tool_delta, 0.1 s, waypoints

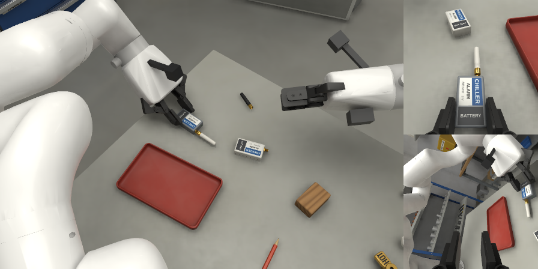R 159 523 410, -98 17 0, 16 90 42, 24. L -58 689 509, 59 65 -48, -63 0 -78, 34. Camera 1559, -1 84 54, 100 1 0

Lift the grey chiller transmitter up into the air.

R500500500500500601500 L549508472511504493466
